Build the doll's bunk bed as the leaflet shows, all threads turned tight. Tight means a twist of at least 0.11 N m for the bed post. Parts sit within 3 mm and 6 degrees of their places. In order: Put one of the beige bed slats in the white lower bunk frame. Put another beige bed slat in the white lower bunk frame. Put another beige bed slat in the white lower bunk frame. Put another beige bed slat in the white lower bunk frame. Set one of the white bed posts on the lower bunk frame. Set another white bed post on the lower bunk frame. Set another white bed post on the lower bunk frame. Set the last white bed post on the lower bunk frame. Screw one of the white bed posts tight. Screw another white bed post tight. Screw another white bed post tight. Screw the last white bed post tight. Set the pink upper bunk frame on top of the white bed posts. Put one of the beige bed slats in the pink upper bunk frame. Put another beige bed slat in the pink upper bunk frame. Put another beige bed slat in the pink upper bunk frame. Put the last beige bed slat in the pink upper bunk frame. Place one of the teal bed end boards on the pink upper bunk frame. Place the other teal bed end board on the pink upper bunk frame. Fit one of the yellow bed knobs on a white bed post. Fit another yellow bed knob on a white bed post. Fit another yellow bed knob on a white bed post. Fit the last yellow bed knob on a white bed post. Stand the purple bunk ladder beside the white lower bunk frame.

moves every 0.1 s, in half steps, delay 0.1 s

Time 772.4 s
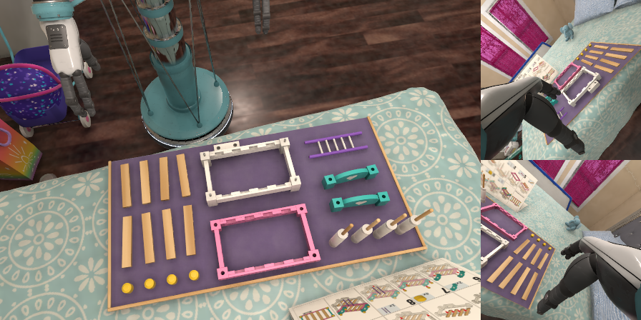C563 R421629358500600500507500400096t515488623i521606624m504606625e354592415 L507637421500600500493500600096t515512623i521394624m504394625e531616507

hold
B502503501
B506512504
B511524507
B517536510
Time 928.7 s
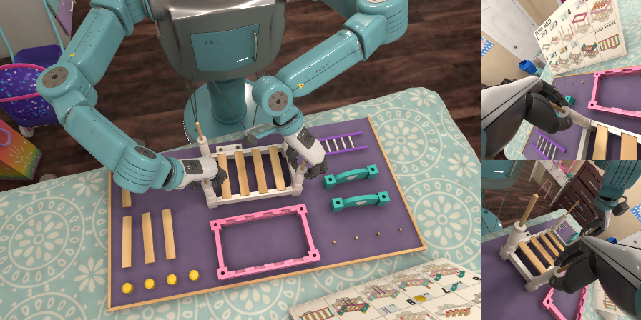C563 R474679325501600500585499553020t515530624i524565625m506565626e413637361 L533678334500600499405500532020t514470624i524436626m507435625e561617388

R502500500498442502500t500501500i499499500m500499500 L498502500502444500500t502498499i500502499m500501499
R500498500499494504500t501506499i499499499m500499499 L498502500500494500500t502493499i499504499m500501499e492496500
R496498499499552504500t501510497i499499499m500498498 L498500500500552500500t501490498i499505499m500502499e536476516
R498498500498592502500t501507498m500498498e382502512 L500500502500594500500t500493499
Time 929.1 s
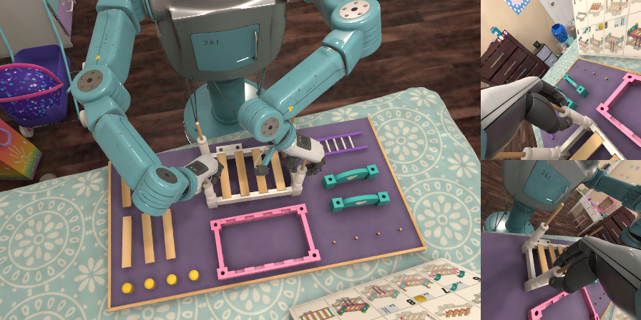C563 R475679325500600500567500574019t515530624i524564625m506563625e417637360 L532679334500600500400500506018t515470624i524436625m507436625e559617387

R498498502500610500500t501506498i500497499m500497498 L500500502500610500500i499506499
R498498502500612500500t501506499i499496499 L500500502500610500500t500493498m499503498
R500498502500606498500t501508498i499495499m500496499e414476530 L500500502500604500500t500491497m499504498e586494547
R500498502500600498500 L500500502500598502500i499507498
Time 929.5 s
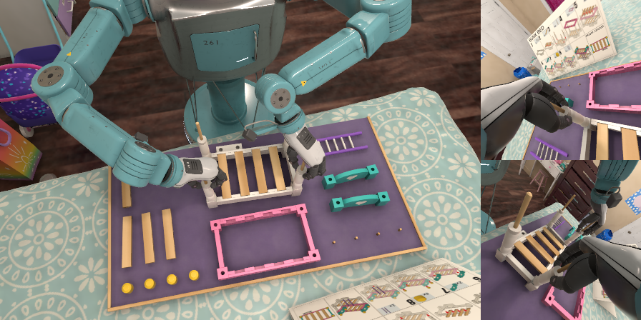C563 R474679325499600500600501506018t514531624i524564625m506563625e394635366 L533679334500600500434500575017t515469624i524436626m506437625e577614395

R500498502500594498500t502509498m500495499 L500500502500594502500
R500498500500590498500i499495499 L502500502500588502500e563516543
R500498502500586498500 L502500500500586500500t500491498
R502498502500586498500 L502500500500586500500e541510535
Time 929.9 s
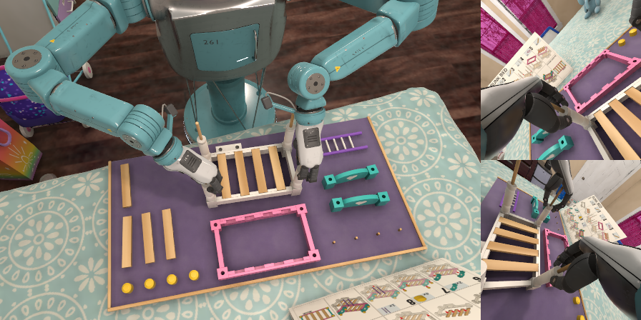C563 R474679326499600500581501441017t515531624i524563626m506563625e389628369 L533679335500600500496500600017t515469624i524437626m506437625e591617404

R502498502500586500500 L502500500500586502500
R502498500500586500500 L502500500500582502500
R502500500500584500500 L502500500500580500500
R502500500500582500500 L502500498500582500500
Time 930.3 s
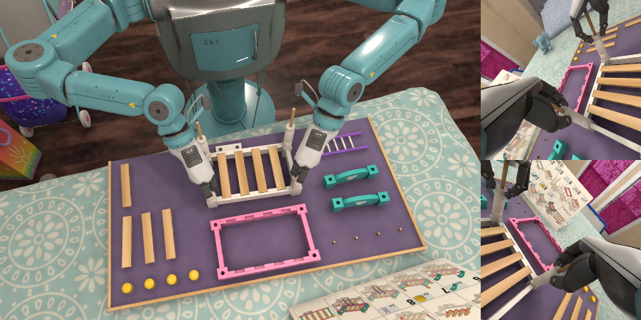C563 R475679326500600500531500405017t515531624i524563626m506563625e396625366 L533679335500600500555500584017t514469624i524437626m506437625e595622407

R502498500500586500500 L502500500500586500500
R502500500500590500500 L502500500500590500500
R502500500500598502500e593494485 L502500498500598498500
R502500502502606502500e605470495 L502502498500606498500
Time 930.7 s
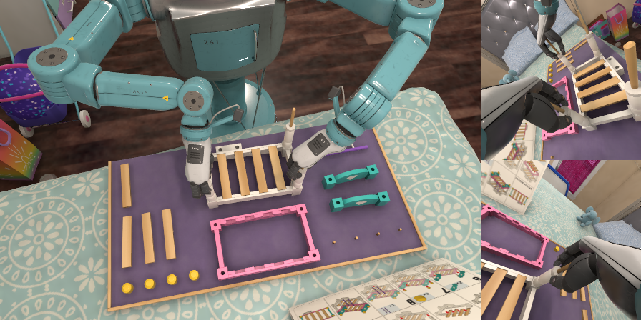C563 R475679325501600500468500405017t515531624i524563626m506563625e413624362 L533679334500600501594500534017t515469624i524437626m506437625e590632400

R502500502502608502500e605458505 L500500498500608500500t499491497m501503499
R500500502500606502500e598470510 L500500498500606500500
R500500500500588502500t501506499i500497499m500498499e579484512 L500500498500588498500t499495499i499504499m500502500
R500498500500546500500t500501500i500499500m500499500 L500500500500548498500t500499500i500501500m499501500
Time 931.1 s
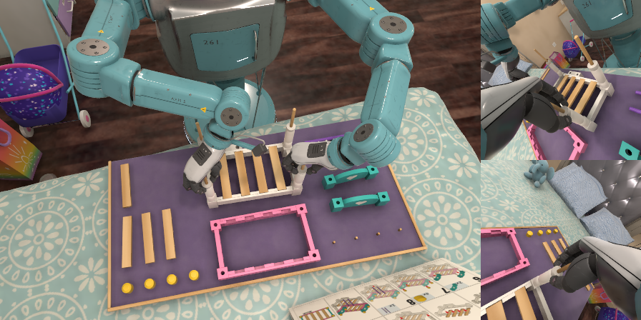C563 R475679326500600500411500454017t515531624i524563626m506563625e433618363 L533679334499600501591501459017t514469624i524437626m507437625e568634387

R500498500498498500500t500499500i500501500m500501500 L500500500499500496500t501501500i500499500m499500500
R500500500500446500500t500499500i500502500m500502500e462478501 L502500500499448496500t501501500i500498500m500498500
R500500502500412500500t500498500i500503500m500502500 L502500502500412498500t501502500i500497500m500497500
R498500502500396500500t500498500i500503500m500503500 L503500504500394500500t500502500i500497500m500497500
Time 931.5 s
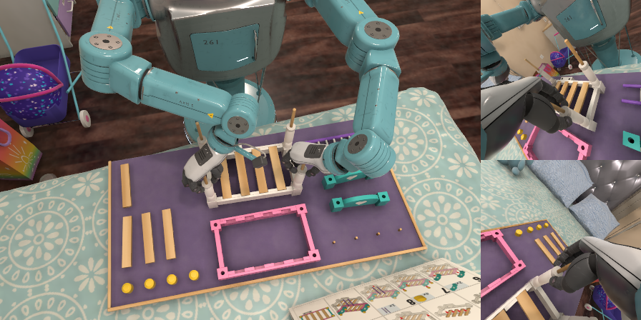C563 R475679325500600500418500443021t515529625i524565626m506565625e427614363 L533679334500600500596500471020t515471624i524435626m506436625e578634392

R498498502500392500500t500495500i500505500m500505500e406486508 L500498502500390500500t500505500i500494500m500494500e596484569
R498498500500396500500 L498498500498396500500i500496500
R500500500500404500500e411502513 L498498502498404502500m500497500e548452550
R500500500500412498500 L498500502498410502500
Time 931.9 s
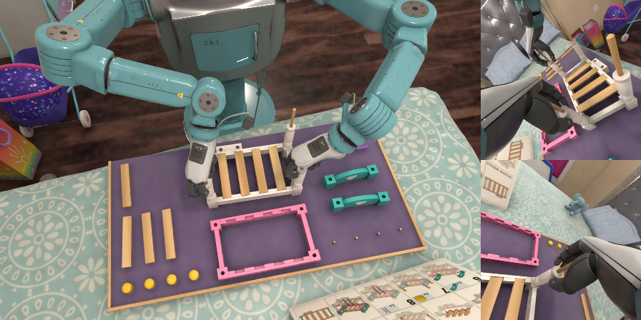C563 R475679326499600500481500402030t514525625i524570626m506569625e408613365 L533679334501600501589499546030t515475624i524430626m506430625e594628404

R498500500502418498500 L498498502498416502500
R498500498502420500500t501500500e436516516 L498500500498420502500
R498500498500420500500 L498500500500418500500m501501500e490466500
R498500498500418498500e458508514 L498500500500418500500e485496486
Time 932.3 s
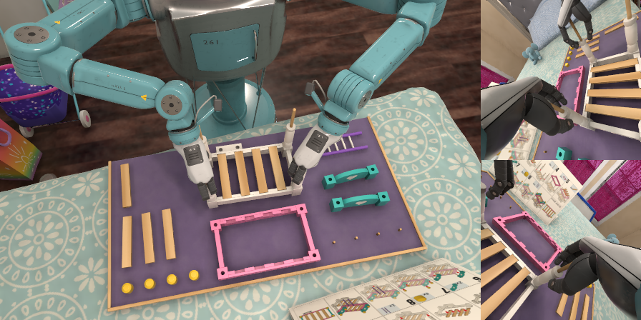C563 R475679326499600500542500409031t515524624i524570626m506570625e394616369 L533679335500600500546500589031t515476624i524430626m506430625e594619407

R498502498502418500500 L498500498498418500500
R499500496502422500500 L500498498498418500500i500501499
R499500496500424498500e490554492 L498498498500420500500
R499500496500420498500e499576486 L498500498500420500500
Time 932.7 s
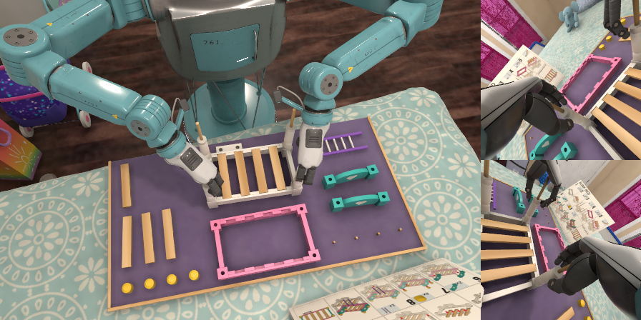C563 R475679326500600500585501448031t515524624i524570626m506570625e390622369 L533679335500600500488500599030t515476624i524430625m507430625e588618401

R500502498500412500500e524588477 L498500498500412500500
R500502498500404502500t500503500i500496500m500497500 L500500500500404500500t501498500i500502500m500503500
R498500498500396500500t500505500i500494500m500495500 L500500500500396500500t501495500i500507500m500505500e414498453
R500500498498390500500t500505500i500494500m500495500 L498502500502392500500i500509500m500505500
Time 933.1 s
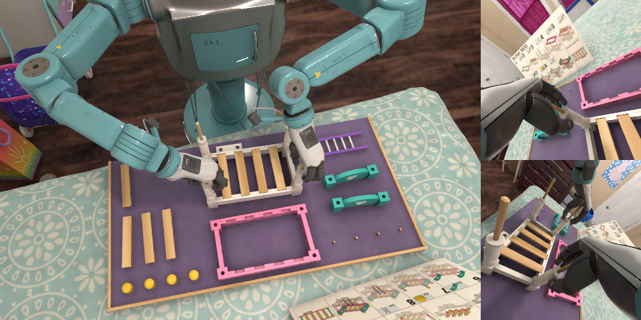C563 R474679325500600500599500511028t515525624i524568626m506568625e399636364 L533678334499600499429500570028t515475624i524432625m507432625e572617392

R502502500498388500500t500505500i500493500m500495500 L498500498502390500500t500496500i500504500m500505500
R502502500500394502500t500504500i500498500m501500500 L498502500502396500500t500496500i500502500m500505500e411508470
R502498500500432502500t500504500m500501500 L498502502502434500500t500501500m500501500
R500498500498482502500t500502499i499496499m500498499 L498498500500482498500t500497499i499503499m499501499
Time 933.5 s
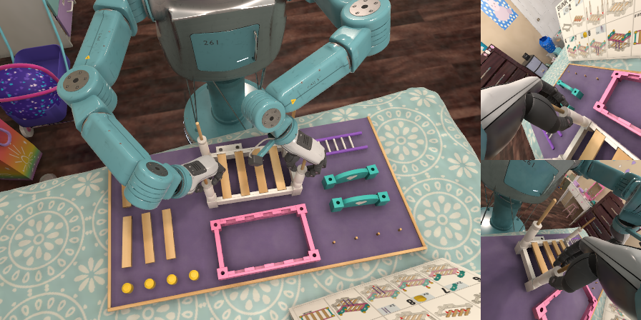C563 R475679325501600501564498577020t516530625i524564626m507565626e422636360 L533679334500600500400500502019t515471624i524437625m507436626e556619386

R498500500497542505500t500506498i499494499m500495499 L498500500500542500500t501493498i499505499m499504498
R498500500499588504500t500509497i499493498m500494498e388504511 L498500500500588500500t501491498m499505498e564470527
R498498500498608502500t501508498i499495499m500496499 L498498502500608500500i499505499m500505498
R498498500498612500500i499495498 L500498502500610500500t500492498
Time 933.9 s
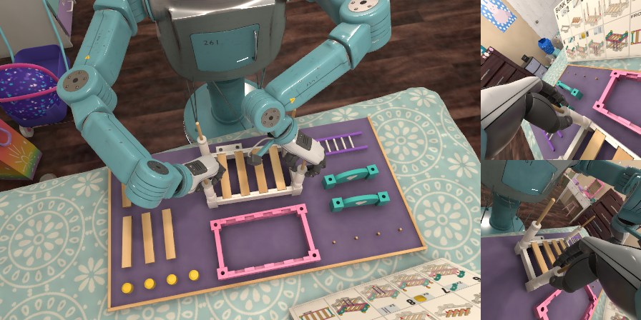C563 R475679325499600500588501548017t515530624i524562626m507564625e405637362 L532679334500600500408500539017t516469624i524437626m506437625e566615390

R498500500500608498500t502509497m499496498e406482530 L502500502500606502500t499491498i499507498m500505498
R498498500500602498500t502510497m499495498 L502498502500602502500
R498498500500596498500 L502498502500594500500
R500498500498590498500t502509498i499494499 L502500502500588500500
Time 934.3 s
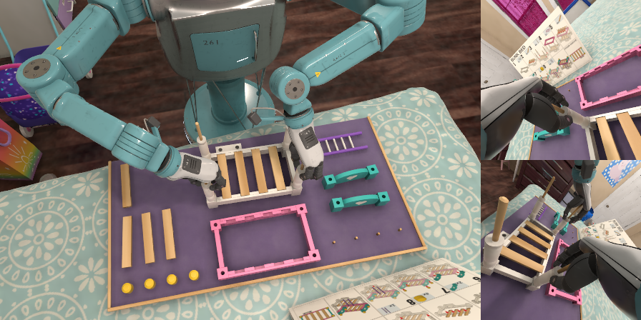C563 R474679326499600501597501474017t515531624i524562626m506564625e390632368 L532679335500600500461500592017t516469624i524438625m506437625e584616399

R500498500498588498500 L502500500500586502500e557516542
R500498500498588500500 L502500500500586502500
R500498502500586500500 L504500499500586502500
R502500500500584498500 L504500499500584502500
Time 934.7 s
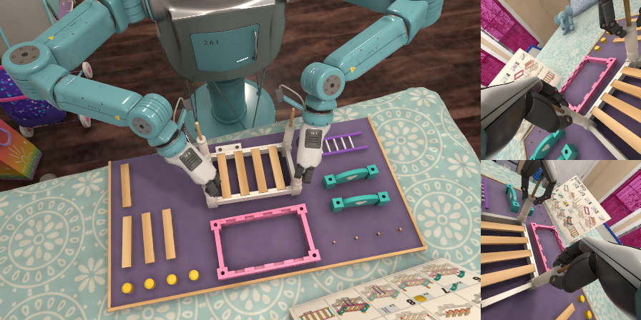C563 R475679326499600500561501421017t515531624i524562626m506563625e391626368 L532679335501600500524500597017t516469624i524438625m506437625e594620406

R502500500500582500500 L504500497500582502500
R500498500500582500500 L504500497500580500500
R500498500500586500500 L504500497500584500500e493556483
R502500500500590500500 L504500497500590502500t498491497
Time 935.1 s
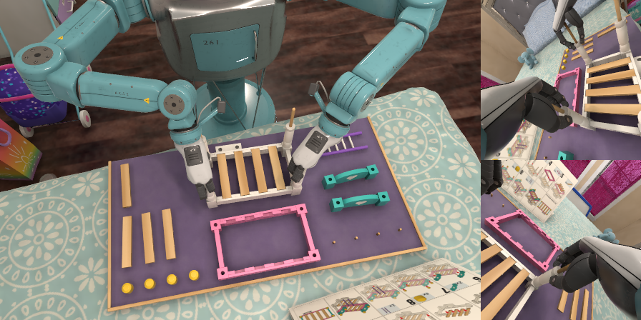C563 R475679326501600500505500400017t516531624i524562626m506563625e403625364 L533679335501600500575499566017t516469624i524438625m506437625e595629405

R502500500500594502500e588496483 L504500497502594502500
R502500500500602502500e596488490 L504500497502602500500
R500500502500608502500e602462503 L502500498500608500500
R500500502500606502500e600458512 L500500498500606500500
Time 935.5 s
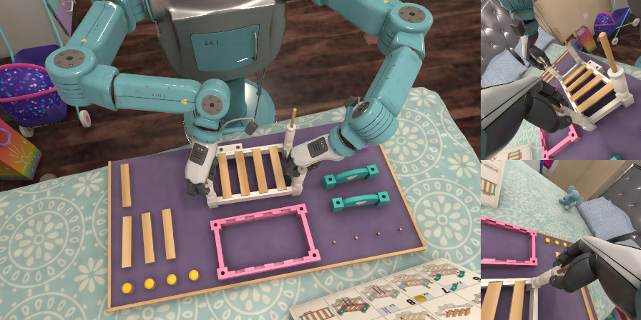C563 R475679326500600501437501422017t516531624i524562626m506563625e423621362 L533679334501600500600499499017t515469624i524438625m506437625e581635394

R500500500498594500500e586468514 L500500500502594500500
R500500498498556500500 L498498500502558500500
R500498500
hold
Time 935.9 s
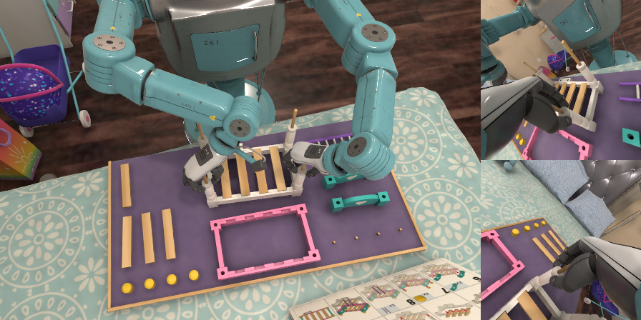C563 R475679325500600500406500466017t515531624i524562626m506563625e434617363 L533679334499600500585501447017t514470624i524439625m506437625e565635386

hold
R500500500t501507498i499496498m500498499 L502500498t500493498i499504499m500503499
R500500502500494500500t500502500i500499500m500499500 L501500496500492500500t500498500i500501500m500501500
R500500502500460500500t500499500i500501500m500501500 L502500498500460498500t500501500i500499500m500499500
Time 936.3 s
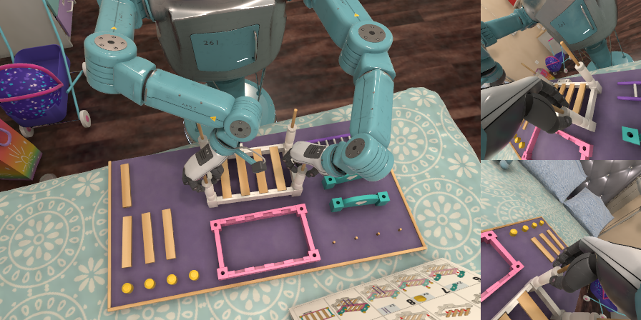C563 R475679326500600500406500465017t515530624i524562626m506563625e434617363 L533679334500600500585500448017t514470624i524439625m506437625e565635386

R500498502500424500500t500498500i500501500m500501500e443476501 L502500500500424500500t500502500i500499500m500499500e600502546
R500498502500402500500t500498500i500502500m500502500 L502500502500402500500t500502500i500498500m500498500
R500500502502392500500t500498500i500502500m500503500e412478506 L502498502500392502500t500503500i500498500m500498500
R500502502502394500500t500495500i500507500m500506500 L500500502498394502500t500504500i500494499m500496499
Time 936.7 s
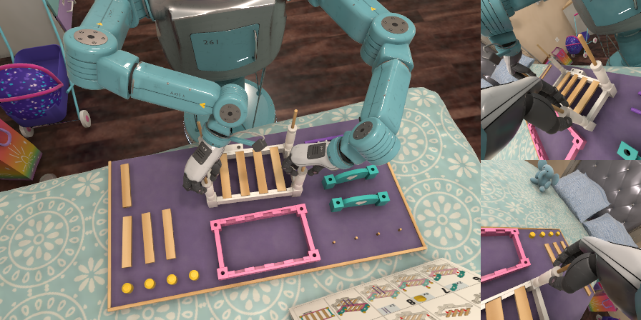C563 R475679326500600500440500420021t515528624i525564626m506565625e419613364 L533679334501600500600499502022t514472624i524436626m506434626e586634397

R498500500500402498500i499507499m500506500 L500498502498400502500t501504500i499493499m500495499e561462556
R498500500500408498500i499504499m501503500 L498498502498406502500
R498498500500414500500e422510517 L498500502498412502500i500498500m500499500
R498500498500418500500 L498500502498416502500
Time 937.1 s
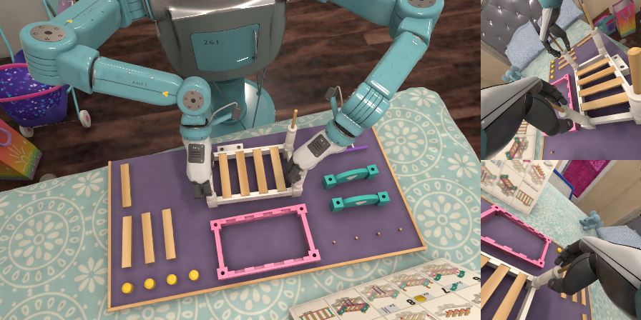C563 R475679326500600500508500400031t515524624i524570625m506570625e401614367 L533679334501600500574499568031t515476624i524429625m506429625e595625406

R498500498502418500500 L500498502500416502500e496472503
R498502498502416500500e454512515 L498502500500416502500e492502489
R499500496502416498500 L500500498500414500500
R499498496500418498500 L500496498498416500500
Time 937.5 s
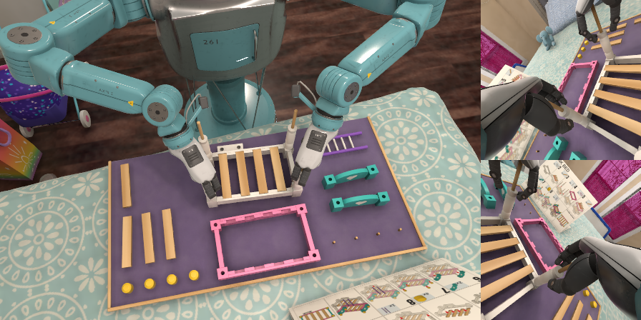C563 R475679326499600500564501424031t515524624i524570625m507570625e391617370 L533679334500600501521499598031t515476624i524430625m506430625e593622405

R498500498500422498500 L498498498498420500500
R499500496500422500500e501568486 L498502498500420500500
R500500498500414502500e520590478 L500500498502414500500
R498502498500406500500t500503500i500499500m500499500 L498500498502406500500t500499500m500501500
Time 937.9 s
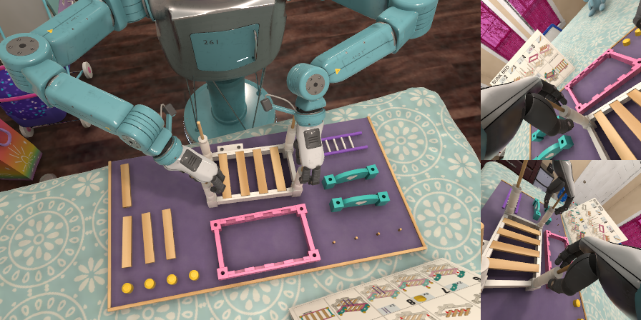C563 R475679326500600500596500472031t515524624i524570625m507570625e391631367 L533679334499600500462500592031t515476624i524430625m506430625e583620397

R498502498500398500500t500506500i500493500m500493500 L498500500500398500500t500493500i500506500m500507500
R502502498498390500500i500490500m500490500 L498502500500392500500t500490500i500510500m500510500e408500454
R502502500498388500500t500505500i500495500m500495500 L500502500502388500500t501497500i499501500m500501500e403494461
R502500500500390502500t500504500i500498500m499500500 L500500500502390498500t500501500i499500500m500501500e401490470
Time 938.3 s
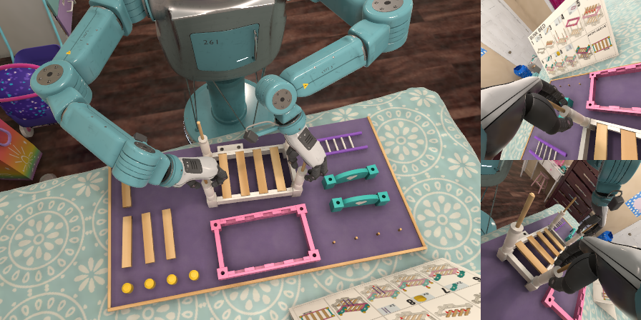C563 R475679326501600500589499546020t515529624i524564626m507563625e409637361 L533679334499600499409499541019t514470624i524436625m506437625e564620388

R500498500500424502500t500502499i500499499m500499499 L498500500502426498500t501498500i499500500m500501500
Rt500505499i500496499m500496499 Lt501493498i500504499m500504499
R500500498496530503500t500509497i499495498m500494498 L500500500500530500500t501489497i500506499m500505498
R500500498498582502500i499496499m500496499 L500500500500580500500m500505498e562472525
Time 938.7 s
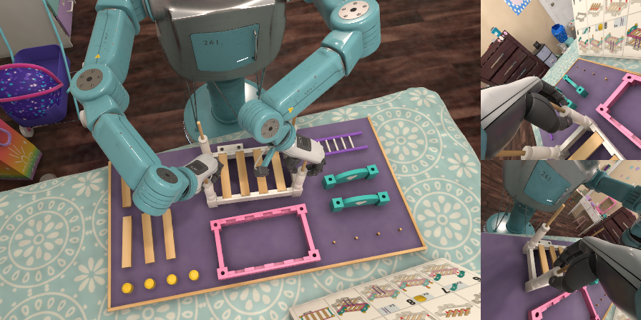C563 R475679326500600501563499578018t516529625i524563625m506563625e419636360 L533679334500600500400500501018t515469624i524435625m506437625e558619386

R498500500500608500500t501509497i499496499m500495498 L500498502500606500500i499505499
R498500502500612500500t501510497i499495499 L500500502500612500500
R498498502500606500500m500494498e402480533 L500500502500606502500
R498498502500600498500 L500498502500598502500t500493498
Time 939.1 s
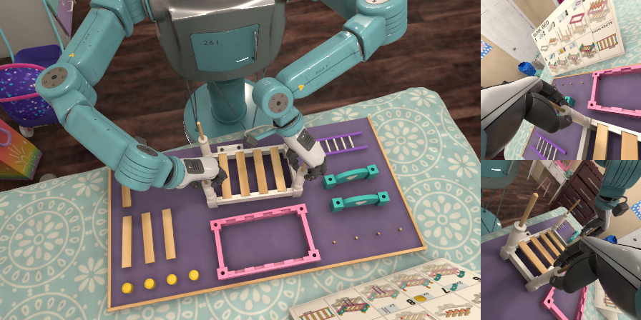C563 R475679326499600500599501514017t515530624i524562625m507563625e396636365 L533679334501600500428500569017t516468624i524436625m506438625e576615394

R498500502500594498500t502510498 L500498502500592502500
R500500500500590498500 L500500502500590502500
R500498502500588498500 L502500500500588500500
R500498502498586500500 L500500500500586500500e548516538
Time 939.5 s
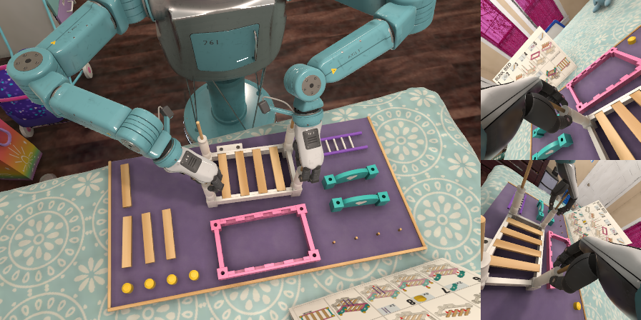C563 R475679326500600501586501448017t515530624i524562625m507562625e388629369 L533679334500600500488500599017t516469624i524436625m506438625e590619403

R502500502500586500500 L500500500500586502500
R502500500500586498500 L502500500500584502500
R502500500500586498500 L502500498500584502500
R502500502500584500500 L502498498500584500500t499492498
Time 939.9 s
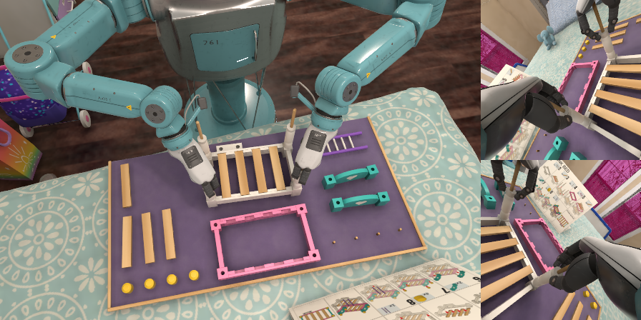C563 R475679326500600500538500408017t515530624i524562625m507562625e395626366 L533679334500600500549500587017t516469624i524436625m506438625e595624407

R502500502500586500500 L502500500500586500500
R502500500500590500500e582488481 L502500500500590500500
R502500500500594502500 L502500498500594500500
R502500502502602502500e598484490 L502500498500602500500
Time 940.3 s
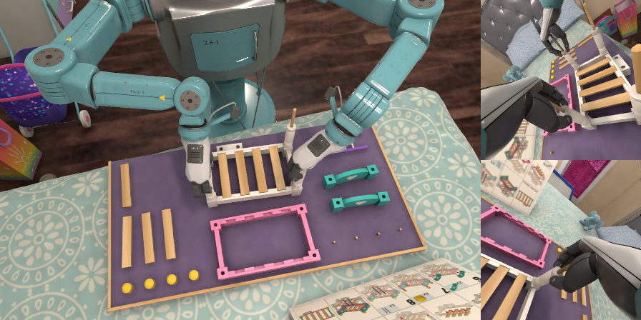C563 R475679326501600500475500403017t515530624i524562625m507562625e411624362 L533679334500600501591500541017t516469624i524436625m506438625e591633401

R502502502502606500500e604462501 L502500498500608500500
R502500502500604500500e597464508 L500500500500604500500t498493498
R500500502500596502500e590476512 L500500498500596498500
R502500502500566502500 L500500500500568498500
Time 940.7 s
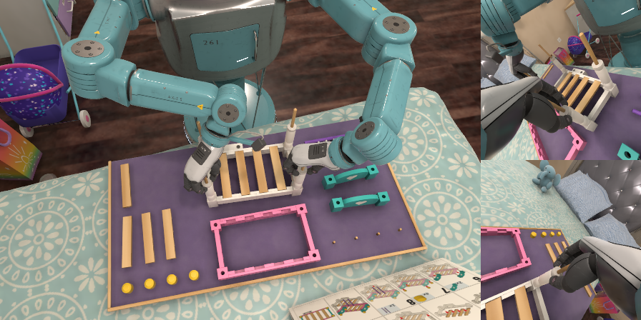C563 R475679326500600500415500447017t515530624i524562625m507562625e431618363 L533679333499600500594501467017t515468624i524435625m506438625e569635388

R502500500500528500500e527494505 L500500500499530496500
Rt503509497i500496499
Rt503507498i500497499m499495498 Lt499495499i500504499m500503499
L502500500t499496499m500502499
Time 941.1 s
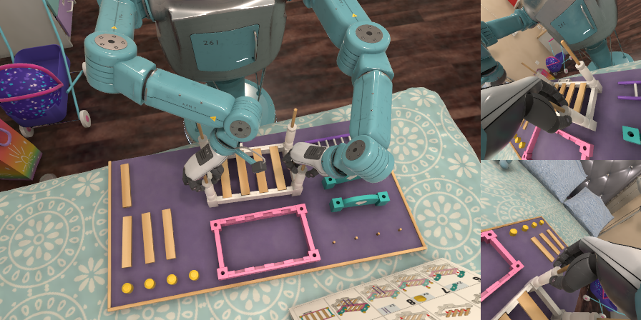C563 R475679326500600500406500466017t516530624i524562625m507563625e435617363 L533679333500600500585500447017t515469624i524436625m506438625e563634386

Rt502507498
hold
L504500499
hold
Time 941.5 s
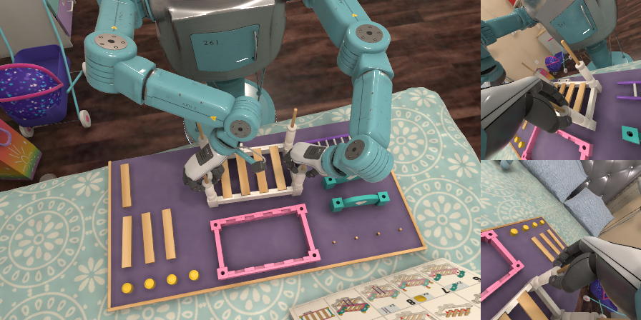C563 R475679326500600500406500466017t517530624i524562625m506562625e435617363 L533679333500600500585500448017t515469624i524436625m506437625e564634386

Lt499494499i499504499m500503499
Li499505499m500504499
Lt500493498
Rt500505499i499498500m500498499 Lt500495499i499504499m500503499
R502498502t500501500i500499500m500499500 L502500502t500499500i500501500m500501500
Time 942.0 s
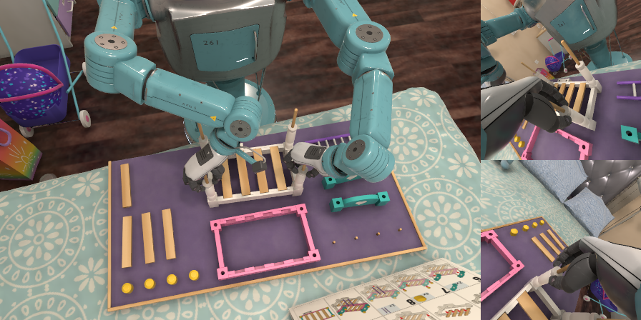C563 R475679326500600500406500465017t517530624i524562625m506562625e435617363 L533679333500600500585500448017t514469624i524436625m506437625e564634386

R502498502500488500500t500499500i500501500m500501500 L504500501500488500500t500501500i500499500m500499500
R502500502500454500500t500499500i500501500m500501500 L504500501500452500500t500502500i500498500m500498500
R500500502500420500500t500498500i500502500m500502500 L502500502500420500500t500502500i500498500m500498500e608504553
R500498502500400500500t500497500i500503500m500503500 L503498504498400500500t500503500i500498500m500498500
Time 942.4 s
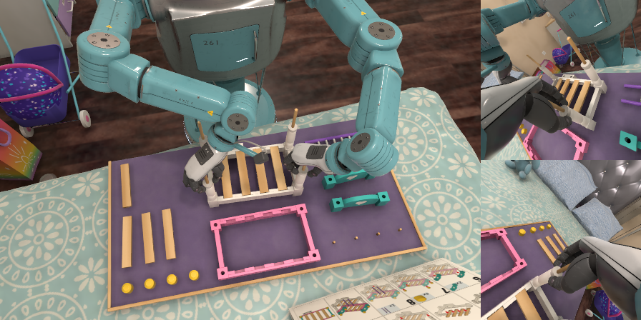C563 R476679326500600500422500438021t517528624i524564625m506564625e428615363 L534679334501600500597499476022t514471624i524433626m506434626e576635391

R498498500500394500500t500495500i500506500m500507500e410480507 L500498502498392502500t500506500i500495499m500495499e603488570
R498500500500398500500t499496500i500506500 L498500502499394504500t501506500i500495499m500494499
R498500500500404500500 L496498503499402504500e554464551
R498500500502410498500 L496498503498408502500i500500501m500499500
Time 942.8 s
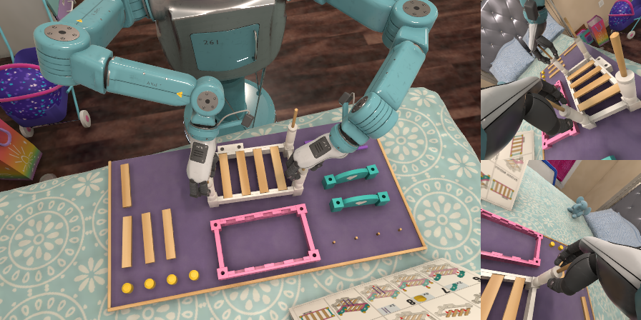C563 R476679326499600500486500401032t516524624i524570625m506570625e409613365 L534679334501600500587499550033t515476624i524428625m506429625e594630404

R498500498502416498500t499499500e424510516 L498498502498416502500e518444529
R498500498500420500500 L498500502498420502500
R498500498500420500500 L498500500500418502500e492466501
R498502498502418500500e454512515 L496500501500416502500e488496488
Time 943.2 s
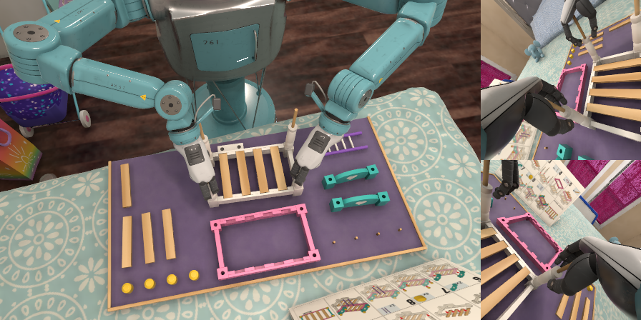C563 R475679326499600500546500411033t515523624i524571626m506571625e395615369 L534679334500600500542500591032t515477624i524429626m506429625e595620407

R498502498502416500500 L498498498500416500500
R500500498500420498500 L500498498500418500500
R499498496500422498500 L500498498498420500500
R499498496500432500500t500504500i500495500m501496500e498550490 L498500500498432500500t500496500i500506499m500503500
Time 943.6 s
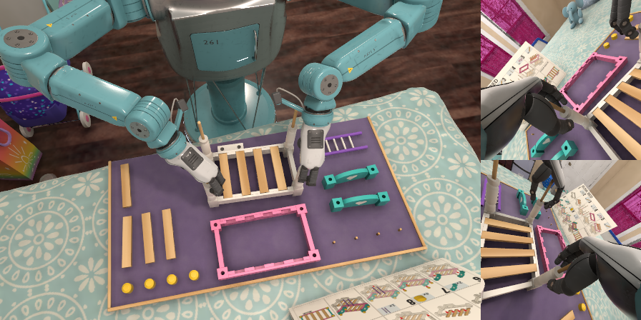C563 R475679326500600500588500452033t515523624i524571626m506571625e390621369 L534679334500600500483500599032t515477624i524429626m506429625e589619402

R500500500500460500500t500510500i500490500m501491500 L498500500500460500500t500491500i500511499m500508500
R500502500t500512500i500487500m500488500 Lt500488500i500513499m500511500
R500500500500498500500t500504500i499496500m500497500 Lt500490500i499505500m500511500
Rt500507497i499497498m499497498 Lt501496498i499502499m500500499
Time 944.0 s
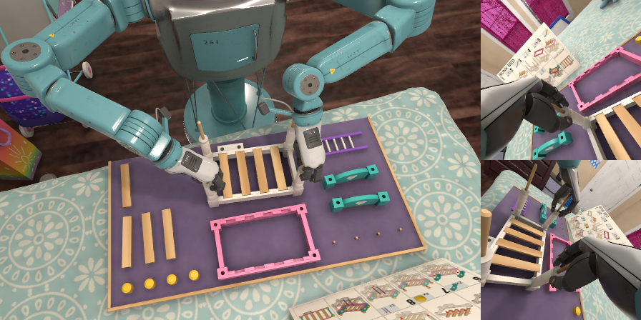C563 R475679326500600500595500468018t515530625i525563626m506563626e390626368 L534679334500600500466500594017t515470625i525438626m506438626e585619399

R498502500t502519492i498492496m499493495 Lt501487495i498507497m500503497
Rt503528488i498486494m499487493 L500502500t502481492i498510496m500506496
Rt503526489
Rt503526489i497485495m500486494 Lt502480493i498512496m499508497
Lt502481494
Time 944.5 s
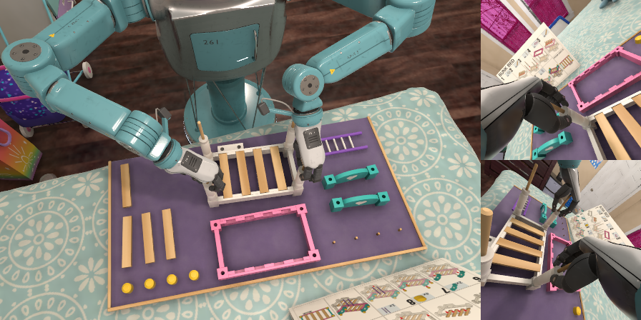C563 R475679326500600500595500468015t516533623i524563625m506563624e390626368 L533679334500600500466500594015t515469624i524438625m505438624e585619399

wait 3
L500498500
hold
hold
R500498500500512500500 L500498500500512500500
R500498500500524500500 L500498500500524500500
R500498502500528500500 L500498502500528500500
